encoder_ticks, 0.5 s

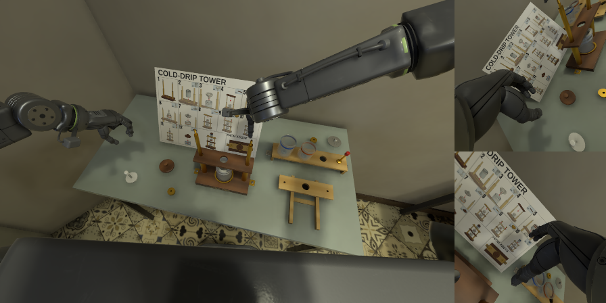R joints 114 21 -127 118 56 -62 112, 488 -46 253, 1 1 -100, 100 -3 1, 79, tips 12 -7 104, 20 85 105, 5 85 105, -8 34 55, -18 34 49. L joints 111 89 -127 117 92 -39 -15, 434 337 225, 0 -1 -100, -79 62 0, 30, tips 13 -18 104, 20 -61 105, 5 -61 105, -8 -34 56, -18 -33 50. Torso joints 766. Base. Head 3 59. Camera 121 6 681, 52 3 -85, 5 -100 0
3347,2289,598,3395,2681,1341,3324,79,12,-7,104,20,85,105,5,85,105,-8,34,55,-18,34,49,3306,3061,607,3379,3099,1604,1881,30,13,-18,104,20,-61,105,5,-61,105,-8,-34,56,-18,-33,50,766,0,0,2048,2081,2714

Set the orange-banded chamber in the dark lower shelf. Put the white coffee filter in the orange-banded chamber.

3249,2607,612,3397,2568,1468,2988,78,12,-7,105,20,85,105,5,85,105,-9,33,56,-18,33,50,3098,3009,549,3184,3522,1744,1233,30,13,-18,105,20,-61,106,5,-61,105,-8,-34,56,-18,-33,50,765,0,0,2048,2081,2713
